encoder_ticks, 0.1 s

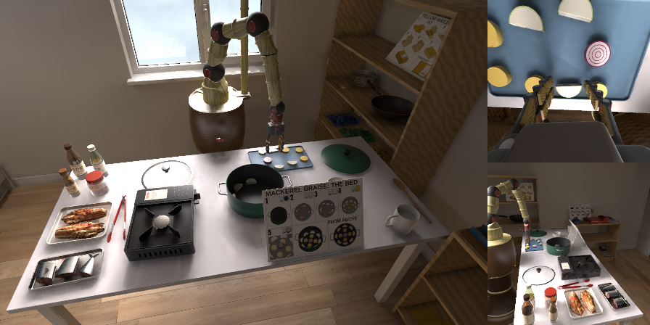R joints -46 18 44 104 0 14 40, 329 312 41, 0 0 -100, 10 -100 0, 67. Torso joints 241. Base. Camera 1608 -87 1022, -76 13 -63, 17 99 -1
1523,2254,2553,3226,2049,2204,2507,67,241,0,0,2048

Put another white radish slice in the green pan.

1524,2257,2556,3225,2050,2197,2506,67,241,0,0,2048
